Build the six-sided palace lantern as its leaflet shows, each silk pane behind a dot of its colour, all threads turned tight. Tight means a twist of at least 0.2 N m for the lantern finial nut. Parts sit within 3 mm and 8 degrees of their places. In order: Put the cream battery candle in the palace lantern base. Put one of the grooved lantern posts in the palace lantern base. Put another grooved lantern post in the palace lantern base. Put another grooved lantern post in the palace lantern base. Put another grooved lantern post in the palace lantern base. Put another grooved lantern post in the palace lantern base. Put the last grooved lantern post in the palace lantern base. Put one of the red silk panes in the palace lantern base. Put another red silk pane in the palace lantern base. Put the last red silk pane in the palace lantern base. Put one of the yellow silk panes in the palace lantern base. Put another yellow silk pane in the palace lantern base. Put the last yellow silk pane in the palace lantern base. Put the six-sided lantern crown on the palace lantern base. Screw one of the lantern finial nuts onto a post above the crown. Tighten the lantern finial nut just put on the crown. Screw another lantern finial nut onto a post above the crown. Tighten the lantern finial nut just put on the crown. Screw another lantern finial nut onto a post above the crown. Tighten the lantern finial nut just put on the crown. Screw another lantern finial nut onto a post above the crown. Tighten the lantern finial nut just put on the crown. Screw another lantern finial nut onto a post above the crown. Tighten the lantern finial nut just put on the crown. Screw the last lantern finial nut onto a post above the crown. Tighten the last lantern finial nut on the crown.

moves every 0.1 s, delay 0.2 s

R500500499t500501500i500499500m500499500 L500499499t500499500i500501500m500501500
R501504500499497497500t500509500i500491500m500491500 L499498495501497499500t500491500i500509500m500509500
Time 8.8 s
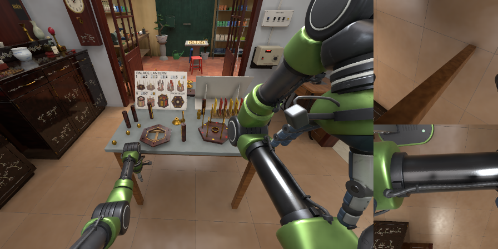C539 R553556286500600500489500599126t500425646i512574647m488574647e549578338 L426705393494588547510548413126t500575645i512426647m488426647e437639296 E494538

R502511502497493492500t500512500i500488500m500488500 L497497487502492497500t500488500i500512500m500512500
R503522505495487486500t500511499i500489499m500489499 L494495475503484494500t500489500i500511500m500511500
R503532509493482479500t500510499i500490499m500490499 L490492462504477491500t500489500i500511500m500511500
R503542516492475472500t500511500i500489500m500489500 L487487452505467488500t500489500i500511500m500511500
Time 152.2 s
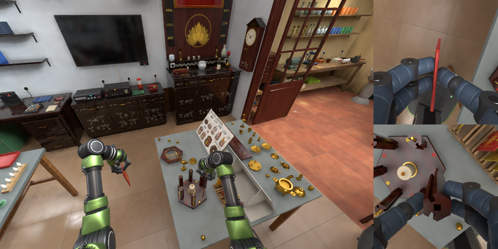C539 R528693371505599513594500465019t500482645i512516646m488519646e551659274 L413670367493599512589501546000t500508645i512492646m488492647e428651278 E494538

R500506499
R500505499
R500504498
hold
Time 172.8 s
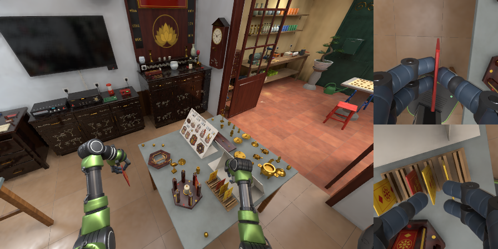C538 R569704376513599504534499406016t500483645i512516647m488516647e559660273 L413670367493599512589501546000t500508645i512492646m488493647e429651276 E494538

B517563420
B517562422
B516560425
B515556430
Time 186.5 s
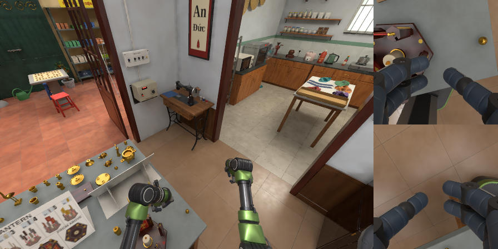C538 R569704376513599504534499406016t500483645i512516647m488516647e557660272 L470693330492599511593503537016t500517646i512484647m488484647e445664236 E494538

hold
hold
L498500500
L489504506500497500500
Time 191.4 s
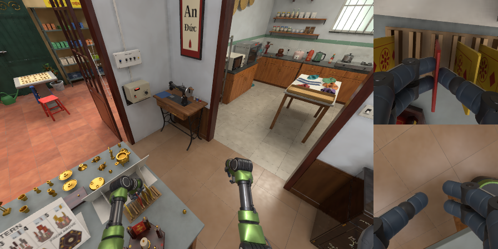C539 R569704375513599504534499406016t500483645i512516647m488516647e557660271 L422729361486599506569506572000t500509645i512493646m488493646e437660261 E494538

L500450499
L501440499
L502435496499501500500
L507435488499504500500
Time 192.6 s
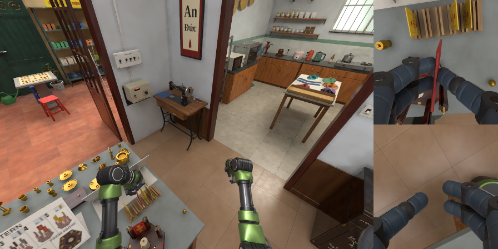C538 R569704375513599504534499406016t500483645i512516647m488516647e557660272 L438679339487598511587506550000t500508645i512493646m488493646e442663246 E494538

L545498437498525501500
L542505439498524500500
L538513445498522500500
L526520462498516500500
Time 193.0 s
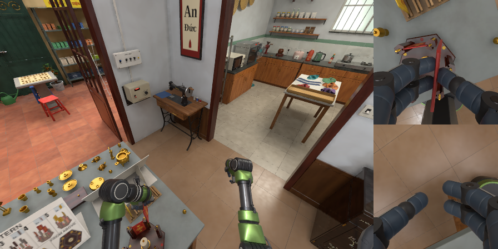C538 R569704376513599504534499406016t500483645i512516647m488516647e557660272 L454676319489598514597508522000t500508645i512493646m488493646e444664230 E494538

L514523478
L505518492499504499500
L501510497
hold
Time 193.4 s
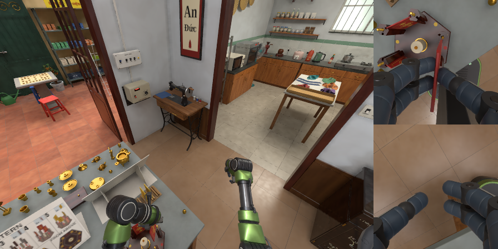C538 R569704376513599504534499406016t500483645i512516647m488516647e557660272 L462683307491599514600508505000t500508645i512493646m488493646e443664220 E494538

hold
hold
L500506498500499501500
L500513498
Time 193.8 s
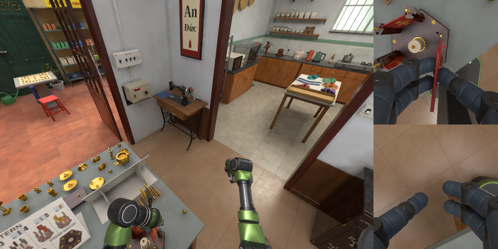C538 R569704376513599504534499406016t500483645i512516647m488516647e557660272 L463684306492599514600508504000t500508645i512493646m488493646e443663219 E494538

L500518498499499501500
L499518498
L499512499
hold
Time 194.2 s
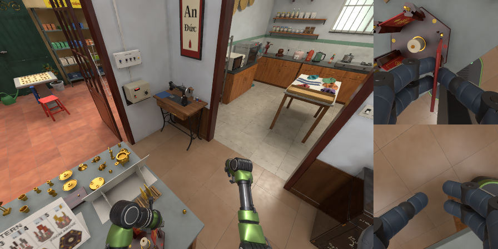C538 R569704376513599504534499406016t500483645i512516647m488516647e557660272 L463689306491599513599509505000t500508645i512493646m488493646e443663218 E494538

L500501499
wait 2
L500500499501500500500
L500503499
L500505499501500501500
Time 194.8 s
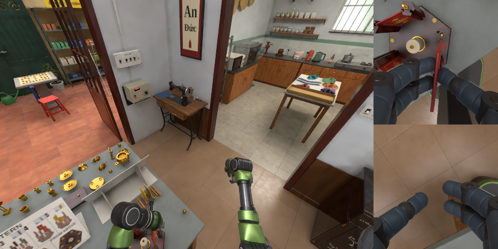C538 R569704376513599504534499406016t500483645i512516647m488516647e557660272 L463691306491599513599509505000t500508645i512493646m488493646e443663217 E494538

L499506498
L499506498
L499506499
L500506499
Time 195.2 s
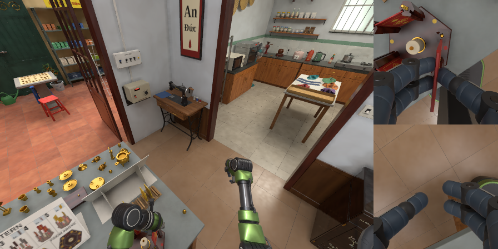C538 R569704376513599504534499406016t500483645i512516647m488516647e557660272 L463693306490598514599509505000t500508645i512493646m488493646e442663215 E494538

L500506499
L500505499
hold
hold
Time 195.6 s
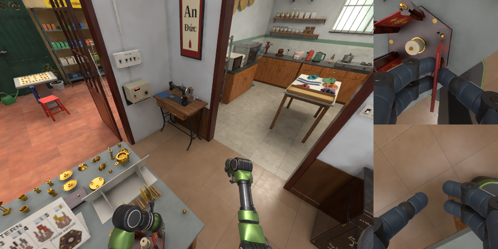C538 R569704376513599504534499406016t500483645i512516647m488516647e557660272 L462695306490598514599510505000t500508645i512493646m488493646e442663215 E494538

hold
L500509499t500486494i500514494
L500519499
L500528499
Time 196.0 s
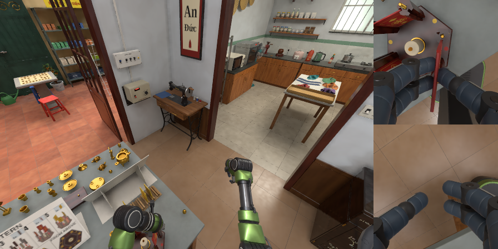C538 R569704376513599504534499406016t500483645i512516647m488516647e557660272 L462696306490598514599509505000t500508645i512493646m488493646e442663214 E494538

L499531499
L499532498
L499532498
L500532499
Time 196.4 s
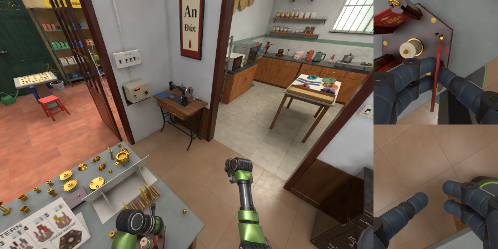C538 R569704376513599504534499406016t500483645i512516647m488516647e557660272 L462707306490599514599510505000t500509645i512493647m488493646e442662212 E494538

L500532499
L500531499
L500529499
L500522499
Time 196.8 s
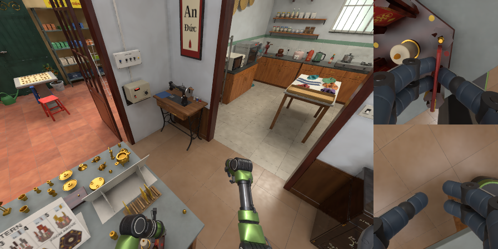C538 R569704376513599504534499406016t500483645i512516647m488516647e557660272 L462717306490599514599510505000t500509645i512493647m488493646e442662212 E494538

L500515499
L499508499
hold
hold
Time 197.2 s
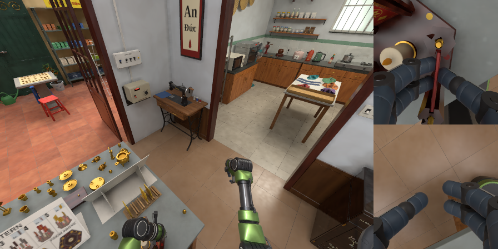C538 R569704376513599504534499406016t500483645i512516647m488516647e557660272 L462725306490598514599510505000t500509645i512493647m488493646e442662212 E494538

L500500499
hold
Lt500489495i500510495m500510496
Lt500496499i500504499m500503499
Lt500501500i500499500m500499500
Lt500502500i500498500m500498500
Lt500503500i500497500m500497500
Lt500504500i500496500m500496500
L500499499t500507500i500493500m500493500
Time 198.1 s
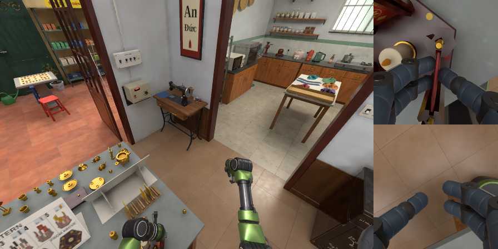C538 R569704376513599504534499406016t500483645i512516647m488516647e557660272 L462725306490598514599510505002t500511645i512491647m488491647e442662212 E494538

Lt500504500
hold
hold
hold
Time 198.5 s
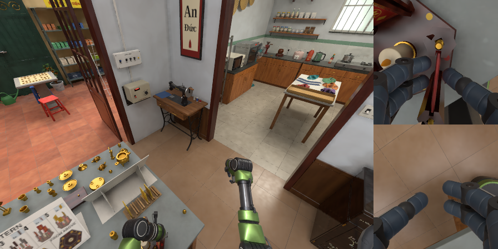C538 R569704376513599504534499406016t500483645i512516647m488516647e557660272 L462725306490598514599510505015t500517645i512485647m488485647e442662212 E494538

L500499499
L499496499
L499488499
L499479499
L500466499
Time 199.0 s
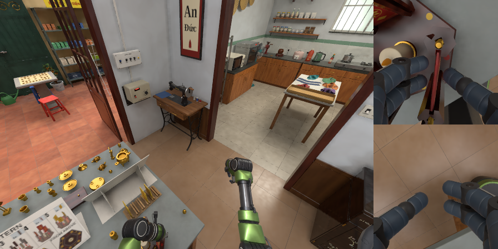C538 R569704376513599504534499406016t500483645i512516647m488516647e557660272 L462724306490598514599510505016t500517645i512484647m488484647e442662211 E494538

L499457502500499500500
L492456515500494499500
L482463531500489499500
L473476547500483498500
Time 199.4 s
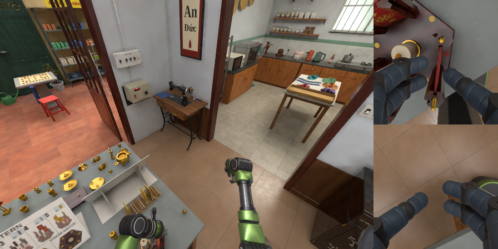C538 R569704376513599504534499406016t500483645i512516647m488516647e557660272 L462711308490598514599509507016t500517645i512484647m488484647e442662213 E494538

L468489557501480498500
L466498561501478498500
L465503561501478498500
L464506560501478498500
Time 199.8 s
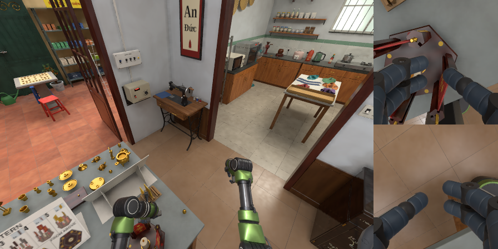C538 R569705376513599504534499406016t500483645i512516647m488516647e557660272 L452705326490599512595506529016t500517645i512484647m488484647e444664229 E494538

L464508560502478498500
L464510560502478497500
L464511559502478497500
L465513556502479498500
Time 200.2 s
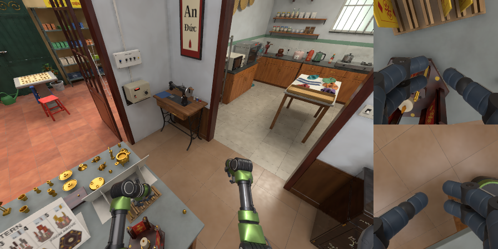C538 R569704376513599504534499406016t500483645i512516647m488516647e557660272 L441707345490599510586504550016t500517645i512484647m488484647e443664243 E494538

L469515550502481498500
L479519534502487499500
L489520518
L497515505
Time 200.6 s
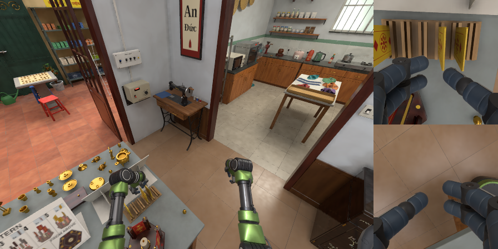C539 R569704375513599504534499406016t500483645i512516647m488516647e557660271 L429712364491599509571501570016t500517645i512484647m488484647e439660260 E494538

L500507500
hold
hold
hold
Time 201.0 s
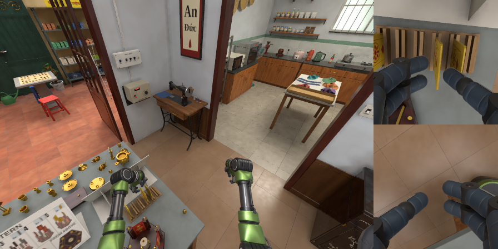C538 R569704375513599504534499406016t500483645i512516647m488516647e557661271 L427717367490599510569500572016t500517645i512484647m488484647e438659264 E494538

L500500499
hold
L501503500500499501500
L503510503498499502500
L505517504498499503500
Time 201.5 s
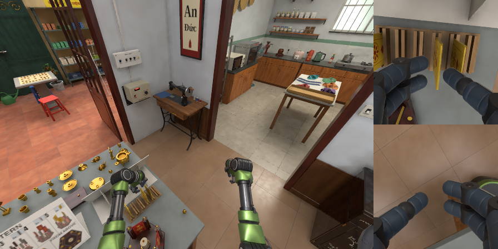C539 R569704375513599504534499406016t500483645i512516647m488516647e557660271 L427717367490599510569500572016t500517645i512484647m488484647e438659263 E494538

L503522503
L502523500
L500522499500500500500
L500516499
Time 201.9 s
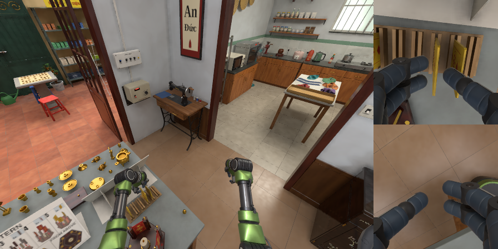C539 R569704375513599504534499406016t500483645i512516647m488516647e557660271 L428722368488599507568503573016t500517645i512484647m488484647e438658266 E494538

L500509499
hold
hold
hold
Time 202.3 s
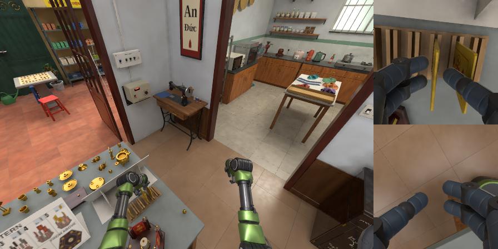C539 R569704375513599504534499406016t500483645i512516647m488516647e557660271 L429729368488599507568503573016t500517645i512484647m488484647e438658267 E494538

Lt500495500i500506500m500506500
hold
Lt500495500i500506499m500506499
Lt500495500i500506499m500506499
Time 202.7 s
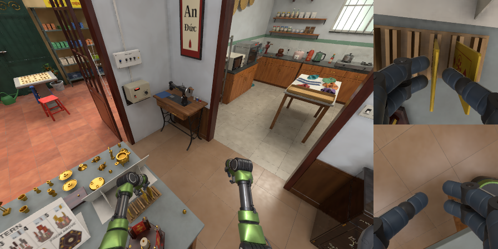C539 R569704375513599504534499406016t500483645i512516647m488516647e557660271 L429729368488599507568503573011t500514645i512486647m488486647e438658267 E494538

Lt500495500i500506500m500506500
Lt500498500
Lt500497498i500502499m500502499
Lt500490495i500506496m500506496
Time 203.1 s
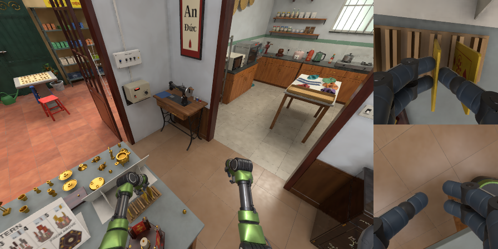C539 R569704375513599504534499406016t500483645i512516647m488516647e557660271 L429729368488599507568503573001t500510646i512492647m488492647e438658267 E494538

Lt500484492i500510494m500510494
Li500511494
Lm500511495
hold
Li500511495
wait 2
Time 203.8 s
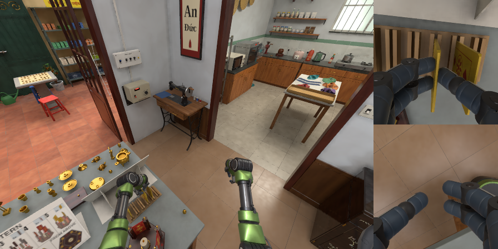C539 R569704375513599504534499406016t500483645i512516647m488516647e557660271 L429729368488599507568503573000t500508645i512493646m488492646e438658267 E494538

L500489499
L500478499
L500463499
L500453498
L500444498
L501439496
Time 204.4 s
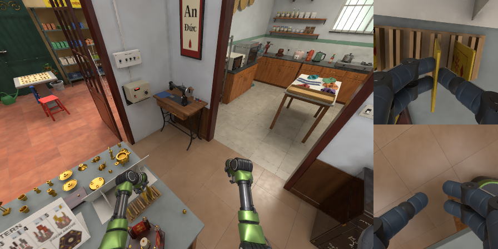C539 R569704375513599504534499406016t500483645i512516647m488516647e557660271 L429723368488599507568503573000t500508645i512493646m488492646e438658266 E494538

L504438488499498500500
L510441476498496501500
L518451461498494501500
L525460450498492501500
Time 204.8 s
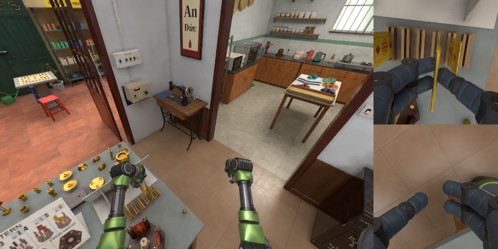C539 R569704375513599504534499406016t500483645i512516647m488516647e557660271 L429700366488599507567503574000t500508645i512493646m488492646e439659264 E494538

L529468442499490501500
L531471439499489501500
L532474438499489501500
L532478438499490501500
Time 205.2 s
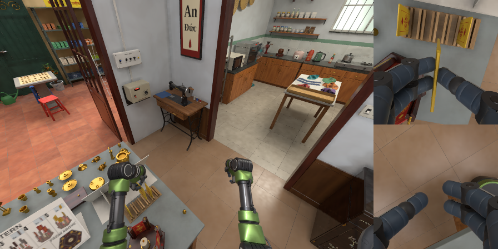C539 R569704375513599504534499406016t500483645i512516647m488516647e557660271 L438686349485599505560505580000t500508645i512493646m488492646e443663250 E494538

L529488441498490500500
L525500446497491500500
L517512461497493500500
L509519478
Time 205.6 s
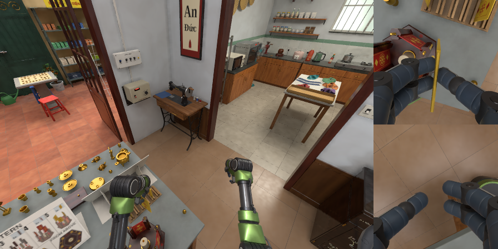C538 R569704376513599504534499406016t500483645i512516647m488516647e557660272 L447679331484599503551506586000t500508645i512493646m488492646e444664238 E494538

L503516491
hold
hold
hold
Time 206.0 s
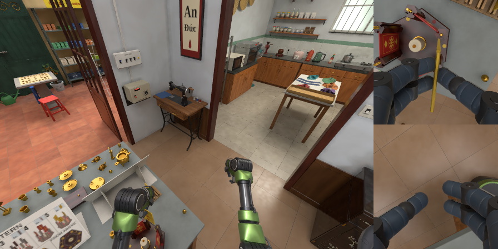C538 R569704376513599504534499406016t500483645i512516647m488516647e557660272 L452684321484599500545508589000t500508645i512493646m488492646e444664228 E494538

hold
L499502498502500498500
L499505498503500497500
L499510498
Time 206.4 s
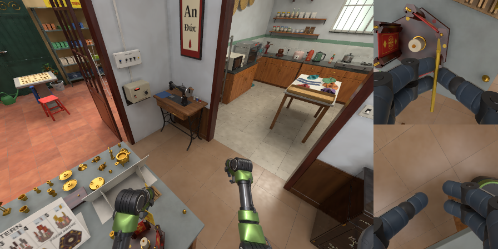C538 R569704376513599504534499406016t500483645i512516647m488516647e557660272 L452685321484599500545508589000t500508645i512493646m488492646e443664227 E494538

L499513499
L500514499
L500513499501500500500
L500508499
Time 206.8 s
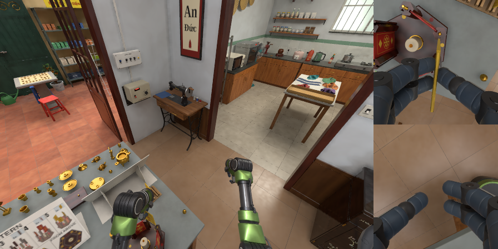C538 R569704376513599504534499406016t500483645i512516647m488516647e557660272 L452688321486599502546505589000t500508645i512493646m488492646e443664224 E494538

hold
hold
hold
L500501499
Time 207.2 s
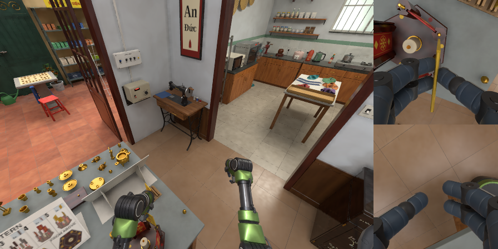C538 R569704376513599504534499406016t500483645i512516647m488516647e557660272 L451691321486599503546504589000t500508645i512493646m488492646e443664223 E494538

L500503499
L500505499499499500500
L499506499
L499507499
L499507499
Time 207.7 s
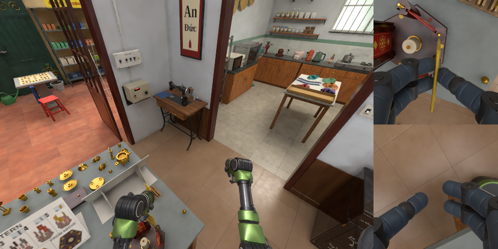C538 R569704376513599504534499406016t500483645i512516647m488516647e557660272 L451693321486599502545505589000t500508645i512493646m488492646e443664223 E494538

L500506499
L500506498
L500505498
hold
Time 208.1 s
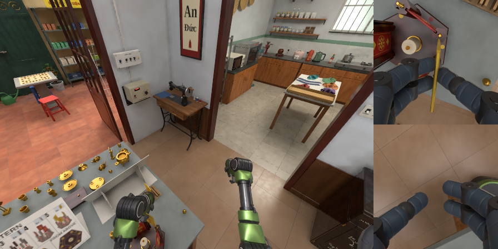C538 R569704376513599504534499406016t500483645i512516647m488516647e557660272 L451695321486599502545505589000t500508645i512493646m488492646e443664222 E494538

L500501499
Lt500487494m500512494
hold
hold
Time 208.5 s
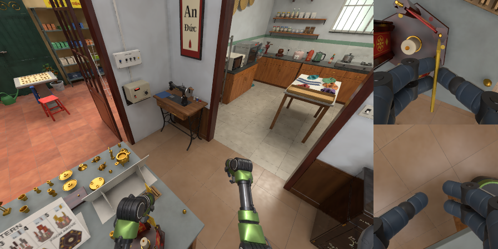C538 R569704376513599504534499406016t500483645i512516647m488516647e557660272 L451696321486599502545505589000t500508645i512493646m488492646e443664221 E494538

L500509499
L500519499
L500528498
L500530499
L500531499
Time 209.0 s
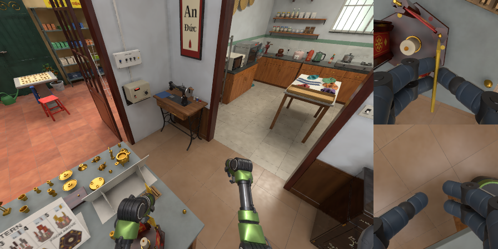C538 R569704376513599504534499406016t500483645i512516647m488516647e557660272 L451700321486599501545505589000t500508645i512493646m488493646e443664220 E494538

L500532499
L500532498
L499532498
L499531499
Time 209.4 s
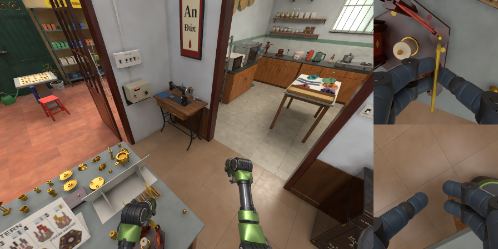C538 R569704376513599504534499406016t500483645i512516647m488516647e557660272 L452710321486599501545505589000t500508645i512493646m488493646e443663219 E494538

L499529499
L500523499
L500515499
L500508499
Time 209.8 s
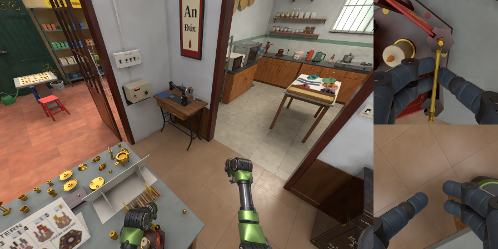C538 R569704376513599504534499406016t500483645i512516647m488516647e557660272 L451721321486599501545505589000t500508645i512493646m488493646e443663218 E494538

hold
hold
hold
Lt500493497i500506497m500506497
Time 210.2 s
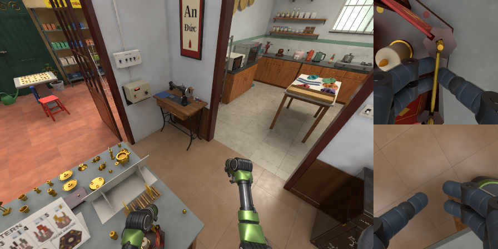C538 R569704376513599504534499406016t500483645i512516647m488516647e557660272 L451725321486599502545505589000t500508645i512493646m488493646e443663218 E494538

L500500499t500500501i500501500m500501500
Lt500502500i500499500m500499500
Lt500503500i500497500m500497500
Lt500503499i500496500m500496500
Lt500505500i500494500m500494500
Lt500505500
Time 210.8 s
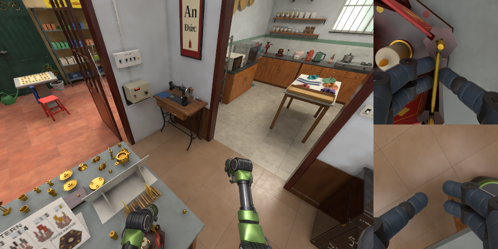C538 R569704376513599504534499406016t500483645i512516647m488516647e557660272 L451725321486599502545505589005t500512645i512490646m488490646e443663218 E494538

hold
Li500498500
Lm500499500
L500499499t500501501
L500498499
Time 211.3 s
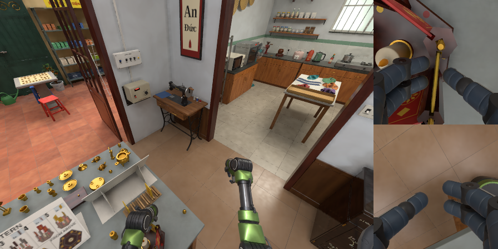C538 R569704376513599504534499406016t500483645i512516647m488516647e557660272 L451725321486599502545505589015t500517645i512484646m488485646e443663218 E494538

L500492499
L500484499
L500473499
L499461499
L497457508500502500500
